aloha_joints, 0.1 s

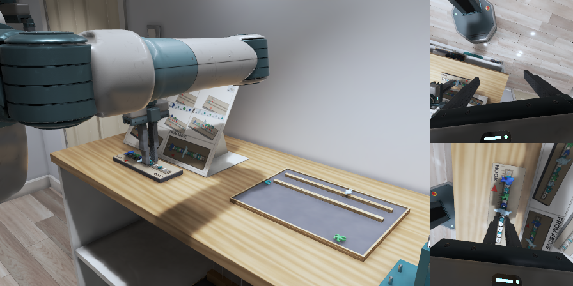R joints 88 23 -98 98 -94 81 11, 595 -64 37, 0 0 -100, 91 -42 0, 19. L joints 115 54 -91 115 -68 101 -116, 503 286 302, 0 0 -100, 0 100 0, 128. Torso joints 707. Base. Camera -302 -592 456, 88 32 -34, 34 -94 -1
[2.005, 0.938, -1.588, 2.014, -1.194, 1.758, -2.033, 1.00, 1.529, 0.405, -1.712, 1.718, -1.637, 1.422, 0.185, 0.15, 0.707, 0.000, 0.000, 0.000]

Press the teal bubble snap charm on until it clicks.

[2.005, 0.939, -1.588, 2.014, -1.194, 1.758, -2.033, 1.00, 1.537, 0.407, -1.707, 1.720, -1.629, 1.429, 0.184, 0.15, 0.707, 0.000, 0.000, 0.000]
